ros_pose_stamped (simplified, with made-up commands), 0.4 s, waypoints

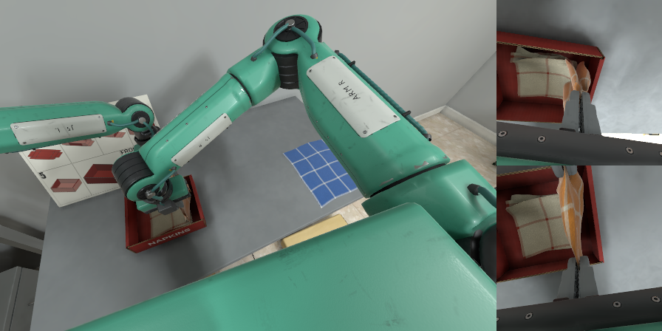R 426 84 1010, 18 -9 -98, 6 -99 10, 4. L 547 87 1010, -17 -12 -98, 6 -99 11, 3. Base. Head -19 53. Camera 127 -24 1520, 57 -20 -80, -32 -95 0
right_pose: {position: {x: 0.4257, y: 0.0841, z: 1.0096}, orientation: {x: 0.994, y: 0.036, z: 0.087, w: 0.048}}
right_gripper: {position: 0.0037}
left_pose: {position: {x: 0.5466, y: 0.0871, z: 1.0100}, orientation: {x: 0.994, y: 0.024, z: -0.088, w: 0.058}}
left_gripper: {position: 0.0027}
base: {forward: 0.0000, left: 0.0000, turn_left: 0.000}
head: {pan: -0.330, tilt: 0.918}

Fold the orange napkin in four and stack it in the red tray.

right_pose: {position: {x: 0.4243, y: 0.0847, z: 0.9944}, orientation: {x: 0.993, y: 0.039, z: 0.088, w: 0.073}}
right_gripper: {position: 0.0028}
left_pose: {position: {x: 0.5486, y: 0.0884, z: 0.9962}, orientation: {x: 0.993, y: 0.023, z: -0.084, w: 0.085}}
left_gripper: {position: 0.0041}
base: {forward: -0.0001, left: -0.0001, turn_left: 0.000}
head: {pan: -0.333, tilt: 0.919}
